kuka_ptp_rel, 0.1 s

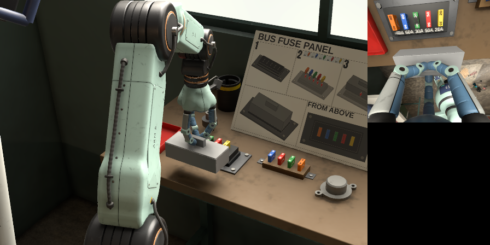R joints 5 16 96 2 61 141, 460 -37 115, -6 1 -100, -84 -54 4, 7, tips 0 -9 145, 6 0 145, -16 10 146. Torso joints 158. Base. Camera -704 -264 866, 84 19 -51, 18 -98 -6

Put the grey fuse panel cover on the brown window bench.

PTP_REL {A1 -0.04, A2 0.72, A3 0.84, A4 0.02, A5 -1.59, A6 -0.01}
GRIP(10.0)
